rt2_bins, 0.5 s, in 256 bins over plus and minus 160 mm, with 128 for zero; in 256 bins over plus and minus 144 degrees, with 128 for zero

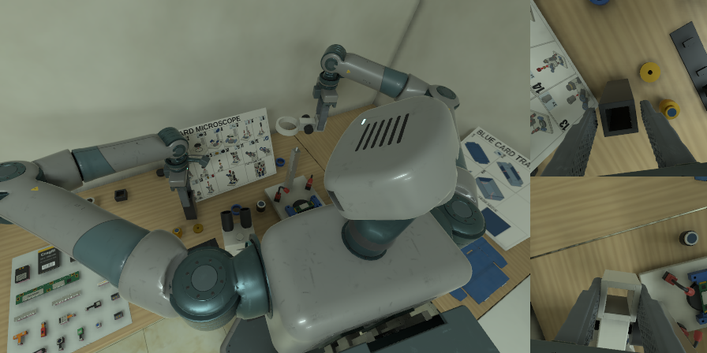R 645 -269 268, -2 -6 -100, -97 22 0, 40. L 513 277 132, 0 0 -100, -98 18 0, 55. Base. Camera -62 220 909, 59 -24 -77, -29 -95 8

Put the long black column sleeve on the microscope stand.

0 129 128 133 128 128 128 194 128 127 134 128 128 128 254 128 128 128
